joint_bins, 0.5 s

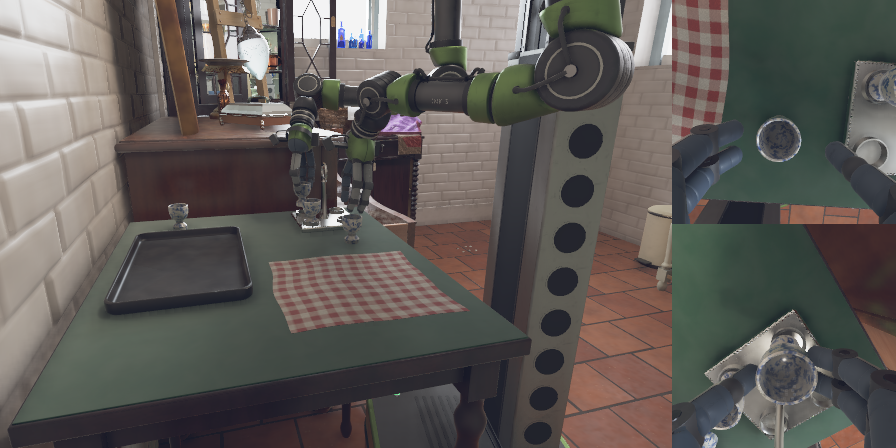R joints 6 -11 105 39 -86 101, 409 -187 91, -1 0 -100, -28 -96 0, 36, tips 0 -27 145, 12 26 146, -12 26 146. L joints -46 -22 114 16 -53 140, 298 -9 95, 17 3 -99, 22 -97 0, 66, tips 0 42 145, 12 -40 147, -12 -41 147. Torso joints 724. Base. Camera 365 911 320, -4 -96 -29, -100 4 0

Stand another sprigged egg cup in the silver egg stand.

131 126 120 129 134 119 42 128 128 128 128 128 128 128 128 128 128 128 128 128 128 128 134 128 128 128 128 128 128 128 128 128 128 128 128 128
